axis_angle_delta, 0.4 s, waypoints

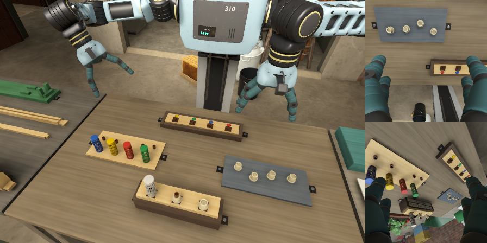R 434 -300 221, 1 47 -88, -68 65 34, 112, tips 19 -66 131, 19 66 131, -19 66 131, -19 -66 131. L 486 177 242, 0 0 -100, 0 -100 0, 112, tips 19 66 131, 19 -66 131, -19 -66 131, -19 66 131. Base. Camera 946 75 598, -70 -19 -69, -25 97 -1

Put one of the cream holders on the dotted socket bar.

right position: 4.3 8.2 -3.6; rotation: -0.42 -0.22 0.88 35.5; thumb: 0.0 0.0 0.0; index: 0.0 0.0 0.0; middle: 0.0 0.0 0.0; ring: 0.0 0.0 0.0
left position: 0.0 0.1 0.0; rotation: -1.00 -0.05 -0.02 0.1
base: 0.0 0.0 0.0
